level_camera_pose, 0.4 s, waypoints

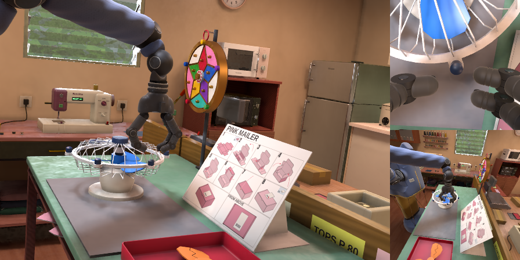R -101 284 1272, 0 100 0, 88 0 47, 39, tips 0 -31 160, 15 30 162, -15 30 162. Base. Camera 1333, 2 16 99, 99 -10 0
R475571568500600500588500547039t500500500i500500500m500500500 B500500500

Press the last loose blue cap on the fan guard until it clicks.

R470552567500600500588500547055t500491504i500508504m500508504
